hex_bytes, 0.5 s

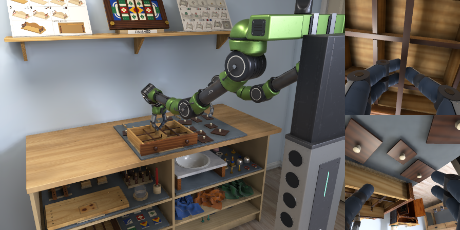R 190 585 1726, -19 87 -46, 92 -1 -39, 83, tips 0 -51 146, 12 49 147, -12 50 146. L -92 618 1577, -8 100 -4, 89 9 45, 1, tips 0 10 144, 12 -9 147, -12 -9 147. Base. Camera 723, 0 32 95, 100 1 0

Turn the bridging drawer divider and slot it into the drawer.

8008008008008008005518008008008008008008008008008138068258137A082BFFF800800800800800800800800800800800800
